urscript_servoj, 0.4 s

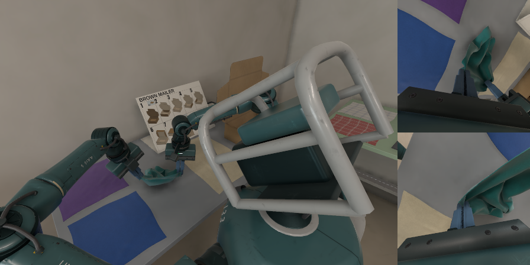R joints 119 23 -116 97 -65 70 -76, 465 -68 78, 5 7 -100, 64 77 9, 2. L joints 112 33 -103 89 -62 71 -119, 510 82 124, 6 -34 -94, 16 -92 35, 2. Torso joints 266. Base. Camera -46 271 624, 65 -56 -52, -66 -75 -2
servoj([2.0824, 0.4101, -2.0284, 1.6906, -1.1367, 1.2169, -1.3349]) # right
rq_move(250) # right
servoj([1.9487, 0.5809, -1.8051, 1.5475, -1.0856, 1.2446, -2.0710]) # left
rq_move(250) # left
set_torso([0.266])
set_base([0.000, 0.000, 0.0000])

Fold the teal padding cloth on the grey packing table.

servoj([2.1472, 0.5012, -1.9433, 1.6881, -1.0790, 1.3018, -1.5206]) # right
rq_move(255) # right
servoj([2.0395, 0.5595, -1.7791, 1.5509, -1.0532, 1.3338, -1.9608]) # left
rq_move(255) # left
set_base([0.000, 0.000, -0.0001])
